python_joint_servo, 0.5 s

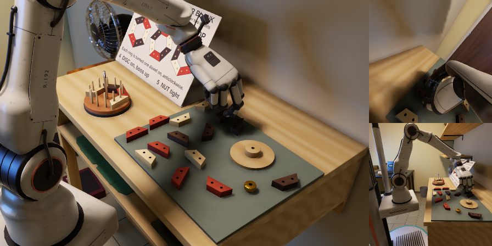R joints 3 14 107 -64 74 100, 595 -167 61, 15 -3 -99, -15 -99 0, 34, tips 22 39 176, 34 94 178, 9 94 178, -14 57 94, -30 55 85. Torso joints 428. Base. Camera -276 -559 661, 70 42 -57, 52 -85 2
arm.servo_j([0.052, 0.242, 1.867, -1.121, 1.291, 1.745])
arm.gripper.move(0.034)
arm.move_thumb(0.022, 0.039, 0.176)
arm.move_index(0.034, 0.094, 0.178)
arm.move_middle(0.009, 0.094, 0.178)
arm.move_ring(-0.014, 0.057, 0.094)
arm.move_little(-0.030, 0.055, 0.085)
torso.move(0.428)
base.move(0.000, 0.000, 0.000)

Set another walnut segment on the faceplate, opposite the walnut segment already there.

arm.servo_j([0.043, 0.253, 1.874, -1.123, 1.287, 1.773])
arm.gripper.move(0.035)
arm.move_thumb(0.022, 0.038, 0.176)
arm.move_middle(0.009, 0.094, 0.177)
arm.move_ring(-0.014, 0.058, 0.093)
arm.move_little(-0.030, 0.055, 0.084)
